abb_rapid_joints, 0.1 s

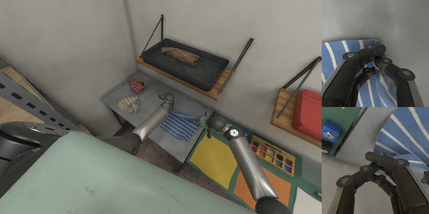R joints 17 20 -34 92 -34 -56 -48, 595 -79 94, 50 22 -84, -49 87 -6, 0, tips 0 -3 143, 23 -7 142, 0 9 149, -23 -9 142. L joints 19 -1 -15 70 21 -71 149, 638 183 38, 32 10 -94, 86 -45 24, 0, tips 0 6 145, 23 8 142, 0 -11 149, -23 4 144. Torso joints 837. Base. Head 23 54. Camera 122 28 814, 53 23 -82, 39 -92 0
T_ROB_R: MoveAbsJ [17.4,19.9,-33.5,92.0,-34.5,-56.3,-47.5], vmax, fine, tool0;
T_ROB_R: g_MoveTo 0.0;
T_ROB_R: Set_thumb [0.0,-2.6,142.8];
T_ROB_R: Set_index [23.0,-7.4,141.6];
T_ROB_R: Set_middle [0.0,9.0,149.1];
T_ROB_R: Set_ring [-23.0,-8.9,142.1];
T_ROB_L: MoveAbsJ [19.0,-1.0,-15.4,70.4,20.9,-71.5,148.5], vmax, fine, tool0;
T_ROB_L: g_MoveTo 0.0;
T_ROB_L: Set_thumb [0.0,6.4,145.0];
T_ROB_L: Set_index [23.0,8.1,142.3];
T_ROB_L: Set_middle [0.0,-10.6,149.2];
T_ROB_L: Set_ring [-23.0,4.0,143.8];
Set_torso [837.4];
Set_base [0.0,0.0,0.0];
Set_head [22.8,54.4];

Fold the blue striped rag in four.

T_ROB_R: MoveAbsJ [17.7,20.0,-33.9,91.3,-33.8,-55.7,-47.9], vmax, fine, tool0;
T_ROB_R: g_MoveTo 0.2;
T_ROB_R: Set_thumb [0.0,12.5,133.8];
T_ROB_R: Set_index [23.0,-7.2,141.2];
T_ROB_R: Set_middle [0.0,-9.1,140.5];
T_ROB_R: Set_ring [-23.0,-9.4,141.0];
T_ROB_L: MoveAbsJ [20.0,-1.0,-16.2,68.5,21.3,-70.6,148.7], vmax, fine, tool0;
T_ROB_L: Set_thumb [0.0,-12.7,134.3];
T_ROB_L: Set_index [23.0,8.6,142.0];
T_ROB_L: Set_middle [0.0,7.7,141.5];
T_ROB_L: Set_ring [-23.0,8.2,141.8];
Set_base [-0.1,0.1,0.0];
Set_head [22.6,54.3];
